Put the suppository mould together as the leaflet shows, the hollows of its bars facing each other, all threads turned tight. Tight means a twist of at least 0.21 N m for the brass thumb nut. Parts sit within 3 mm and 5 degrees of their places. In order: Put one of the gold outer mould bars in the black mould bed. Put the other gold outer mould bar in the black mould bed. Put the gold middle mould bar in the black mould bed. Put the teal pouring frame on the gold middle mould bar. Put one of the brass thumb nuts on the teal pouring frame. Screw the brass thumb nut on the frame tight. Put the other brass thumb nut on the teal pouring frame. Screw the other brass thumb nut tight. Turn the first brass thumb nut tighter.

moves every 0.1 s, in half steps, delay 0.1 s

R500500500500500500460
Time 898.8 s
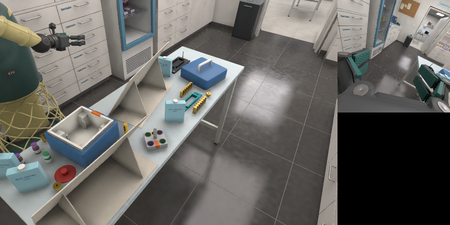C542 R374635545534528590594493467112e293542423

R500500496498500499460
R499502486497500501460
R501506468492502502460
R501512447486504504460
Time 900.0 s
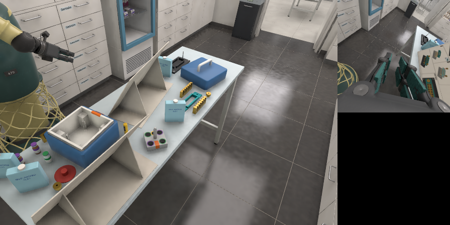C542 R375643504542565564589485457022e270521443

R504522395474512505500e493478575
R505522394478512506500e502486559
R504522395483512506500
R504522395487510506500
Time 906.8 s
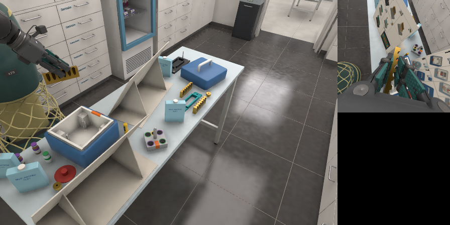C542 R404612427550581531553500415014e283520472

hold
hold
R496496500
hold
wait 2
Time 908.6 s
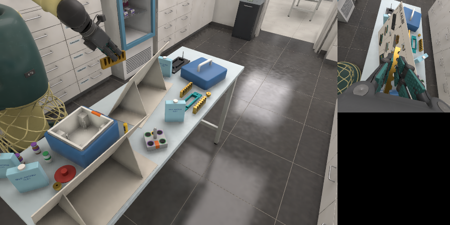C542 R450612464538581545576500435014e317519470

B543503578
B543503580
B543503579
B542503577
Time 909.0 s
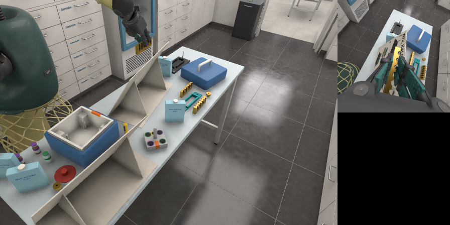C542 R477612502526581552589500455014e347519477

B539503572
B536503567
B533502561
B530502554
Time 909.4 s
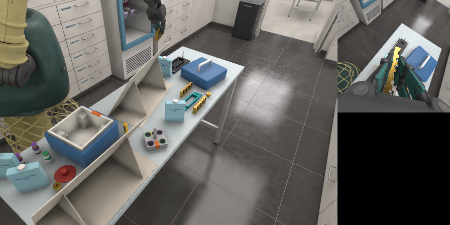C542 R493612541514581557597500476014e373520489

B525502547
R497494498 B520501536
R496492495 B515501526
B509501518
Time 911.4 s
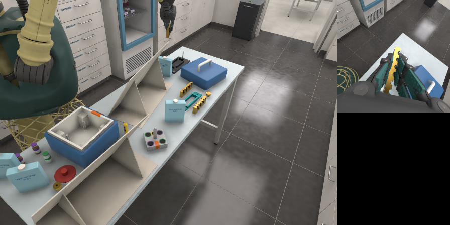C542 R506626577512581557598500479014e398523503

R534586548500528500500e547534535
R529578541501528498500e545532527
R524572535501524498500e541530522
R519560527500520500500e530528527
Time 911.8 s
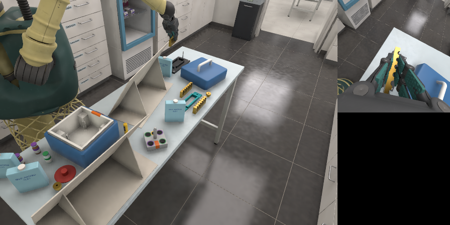C542 R513644587523581554592500461014e409530510

R517552522500518500500e523526532
R513546517500514500500e519524527
R508542514500512500500e525522513
R507538511500512500500e529518498
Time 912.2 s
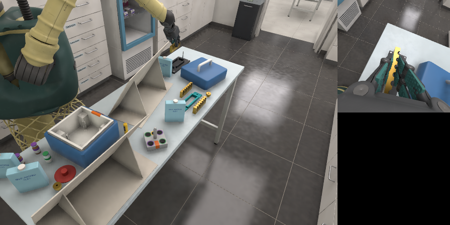C542 R517657592529581551587500450014e415536516

R508538507500510500500
R505544503500508500500
R502550504500506500500
R502540501
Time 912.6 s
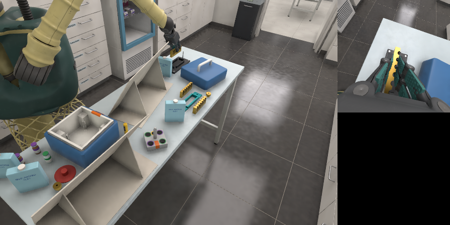C542 R518667593532581549583500444014e421541516

R499526497
R498512496
R497506498
R498502499
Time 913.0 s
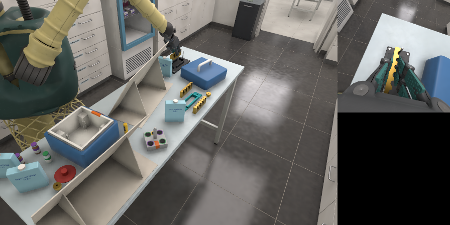C542 R519672593533581548583500444014e426544515

R500500500
hold
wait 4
R496504495
R493510491502500501500
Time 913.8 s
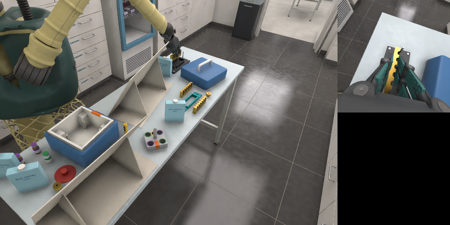C542 R519673593533581548583500444014e427545515

R493512489502500504500
R494510490502500504500
R496510495
R497512498
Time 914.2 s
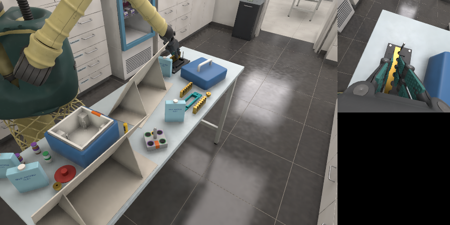C542 R518676591531581549582503444014e430545511

R498516499
R498518499
R497514501
R497506501
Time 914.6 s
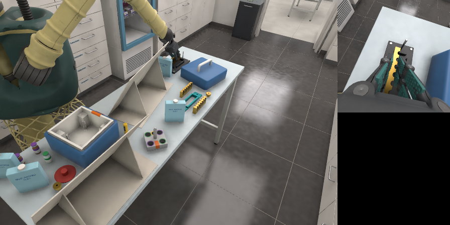C542 R517680591531581549583503444014e433548510

R497502501
hold
hold
hold
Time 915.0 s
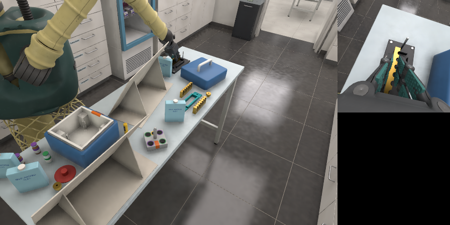C542 R517681591531581550583502444014e434548509

hold
R497502501502500501516
hold
hold
hold
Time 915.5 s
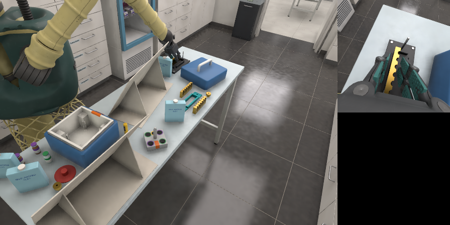C542 R517682592531581550583503444030e435549508

hold
Re506502490
Re512504479
Re513504478
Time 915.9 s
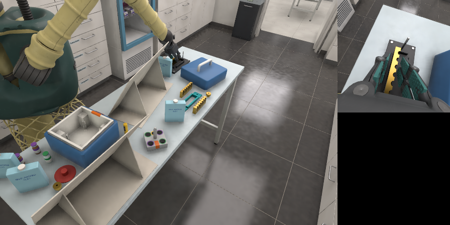C542 R517682592531581550583503444030e436549507

Re512504479
Re512504479
Re511504481
Re510504483
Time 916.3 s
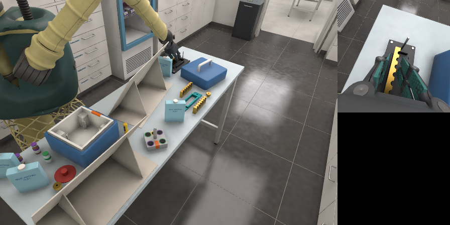C542 R517682591531581550583503444030e439550503

R499498502e508504486
R499488502e498496492
R500478500e490488497
R500470500e484484500
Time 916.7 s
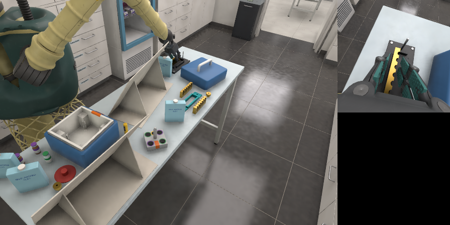C542 R517680592531581550583503444030e440550500

R501464498e477480503
R504452493496502500500e461470514
R507442483490502497500e448462525
R517444468485504494500e441462537
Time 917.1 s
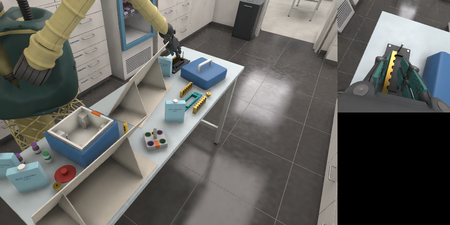C542 R518671590532582548582502443030e434545501

R531454448480506491500e443468538
R542462429479506488500e451474531
R548470415481506484500e461480523
R551476407482508483500e472484511
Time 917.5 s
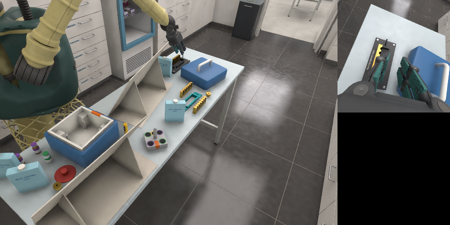C542 R525662578540584536580487441030e423538507

R550482404484506484500e483490501
R546486402487504487500e493492489
R539492400488504493500e503494476
R528500398490504501500e510494467
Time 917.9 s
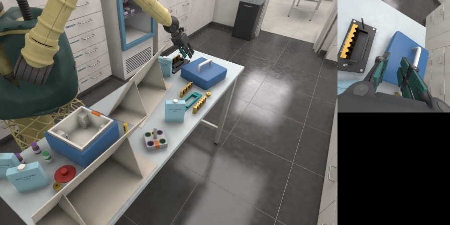C542 R535658557550583525575473440030e419536506

R517506394489502510500e512496460
R502510394487500518500e512496460
R488514398487500525500
R482518405486500531500
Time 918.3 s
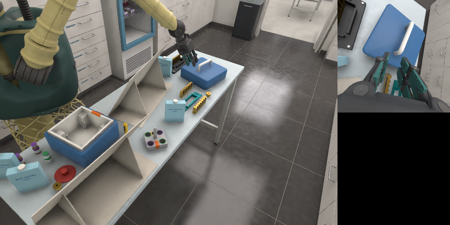C542 R538659534542589518577475442030e422534497

R478522415484500535500
R478526431484500535500
R482526445485500533500
R485528459487500530500
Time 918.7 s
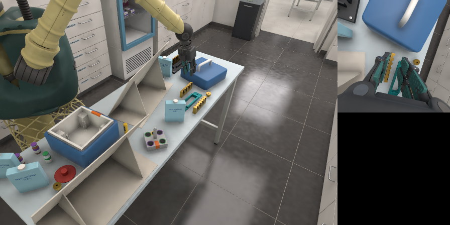C542 R533664517519598508582489444030e426536493

R488532470489502526500
R491540480489500522500
R493544489493500517500e532532509
R498536496e524522503
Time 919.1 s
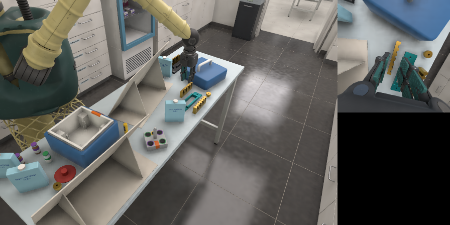C542 R531671510502600501583499444030e433542495

R500524500499500502500e513512501
R499512502
R499506502
hold
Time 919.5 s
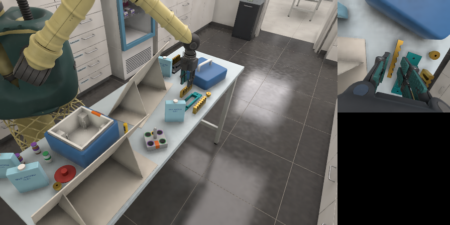C542 R531676510500600500583500444030e436546496

hold
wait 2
R500502500
R501506498
R501512498
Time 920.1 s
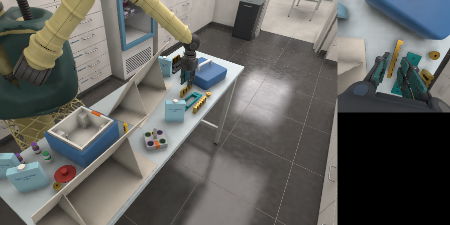C542 R531676510500600500583500444030e437546496

R501522498
R498532499
R498532499
R500524500
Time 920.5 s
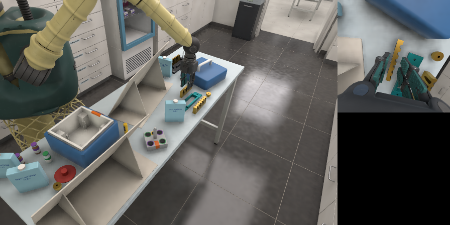C542 R531681509500600500583500444030e439548496

R499516502
R499512502
hold
R500502500
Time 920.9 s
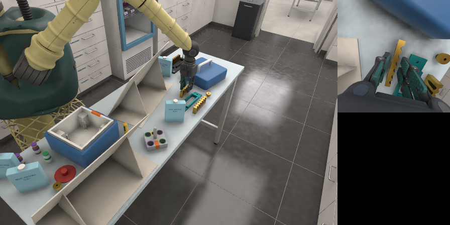C542 R531685510500600500583500444030e441550497

hold
hold
R500500500500500500470
hold
hold
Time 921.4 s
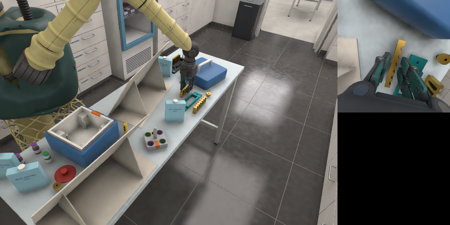C542 R531685510500600500583500444029e441550497

hold
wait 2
R500494500
R500486500
R499468502500498500500
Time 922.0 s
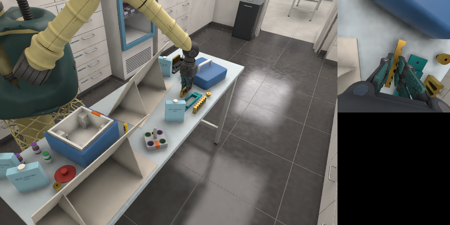C542 R531685509500600500583500444014e441550497

R498450503500494500500
R497442510500486500500
R495448516500474500500e481478482
R497456521500466500500e485482477
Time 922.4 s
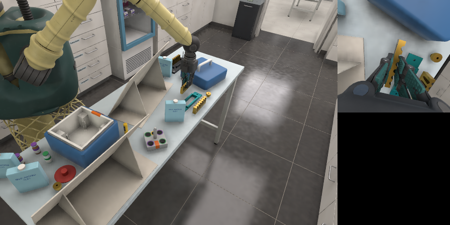C542 R531677510500600500586500448014e437546496

R496462526501464498500e490486482
R495468527500464500500e492488486
R493470531500462500500e495492485
R495474532500462500500e496494486
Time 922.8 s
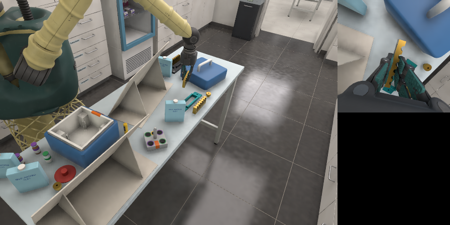C542 R530670516500600500596500473014e435543492

R497476533500464500500
R497478536501464498500
R497480536501464498500
R496482537500464500500
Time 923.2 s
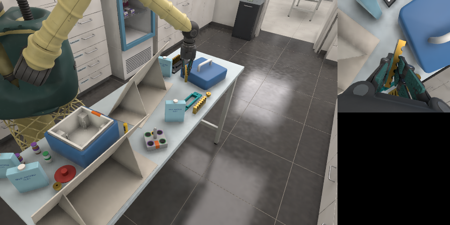C542 R530665523500600499600500501014e434542490

R498484538500462500500
R499486541500462500500
R499486541500464500500
R499486541500464500500e512508491
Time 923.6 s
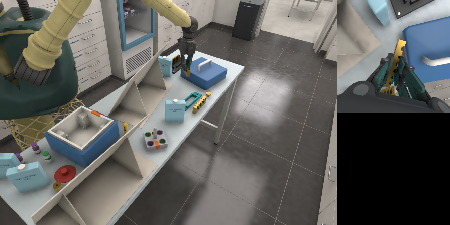C542 R529662531500600499596500529014e435543490

R498488543501462498500e512508491
R499490541503464499500
R500490544502464501500
R500490544500464500500
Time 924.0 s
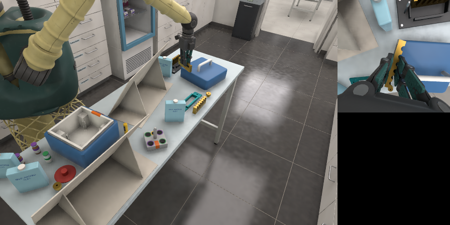C542 R529661540500600500584500554014e437544489

R496492542500462500500
R495490539501462498500
R495492539501464498500
R495494539500464500500
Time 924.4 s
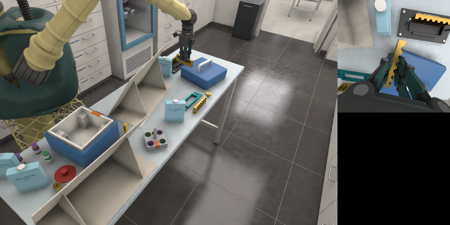C542 R529659549500600500565500576014e439547490

R496496537500464500500e515516498
R495494536500462500500
R494496534500462500500
R497496533500464500500
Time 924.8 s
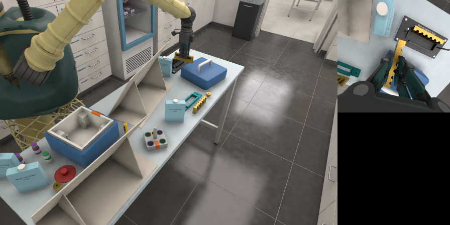C542 R528659558500600500542500591014e442550490

R498496534501464498500
R497496533501464498500
R495498532500464500500
R496498530500462500500
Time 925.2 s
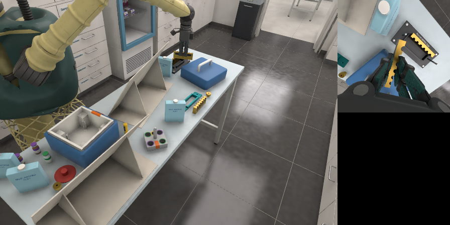C542 R528659565501600500515500599014e445553491

R496500530500462500500e517518499
R495500527500464500500
R497500528500464500500
R496500530501462498500
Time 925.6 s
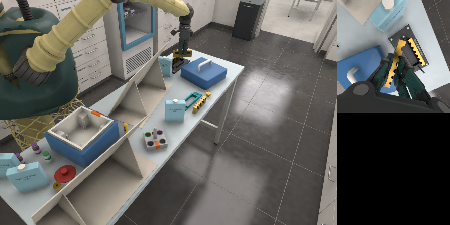C542 R527660571500600499487501599014e448557492

R495502527501464498500
R495504525500464500500
R496506523500462500500
R495506525500462500500
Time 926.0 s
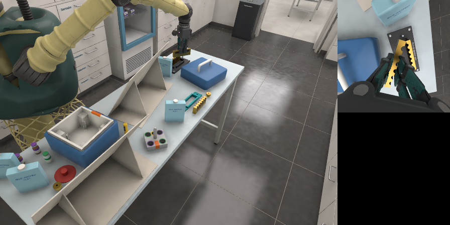C542 R526661577501600500460501592014e451560493

R495508525500464500500e518524501
R494512522500464500500
R494516518500466500500
R493516517500470500500
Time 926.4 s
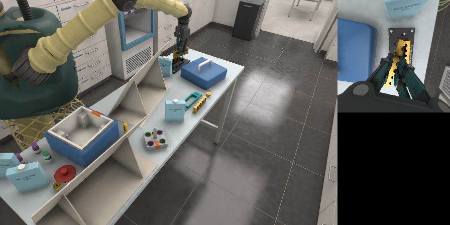C542 R525664582500600500436501577014e454565494

R492518514501472498500
R492522509501476498500
R492528505500482500500
R493530503500488500500
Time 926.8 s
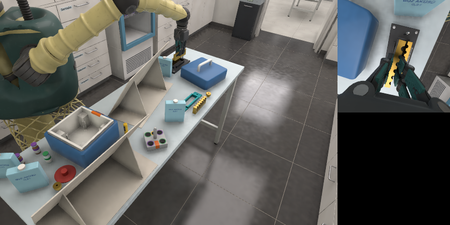C542 R524669585501600500421501561014e456569495

R496526502
R497516501
R500508500
R500502500
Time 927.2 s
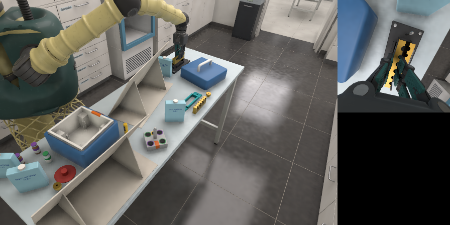C542 R523675586501600500418501557014e458571495

hold
R498498499
hold
hold
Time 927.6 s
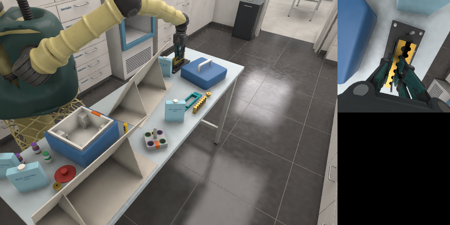C542 R523676586501600500418501557014e458571496

hold
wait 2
R501500503499498502500
R501504503498498503500
R499508502
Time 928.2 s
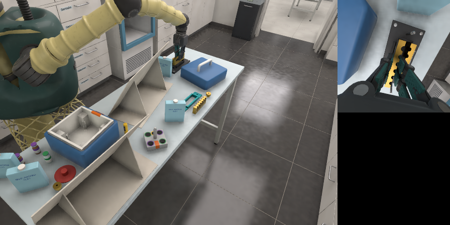C542 R523677586500600499417500556014e458572496

R498510499
R498512499
R500516500e508512498
R500514500
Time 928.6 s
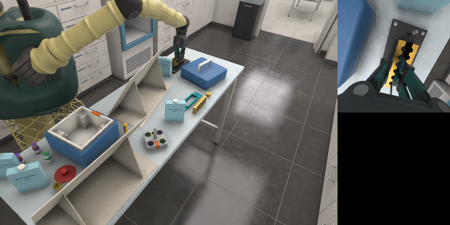C542 R523680586499600499417500556014e459574497

R501508498
R500500500
hold
hold
hold
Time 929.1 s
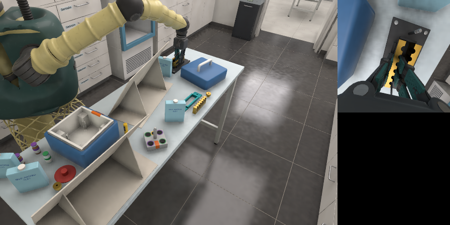C542 R523683586499600499417500556014e460576497

hold
R500500500500500500510
R500500500500500500504
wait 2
R498496499
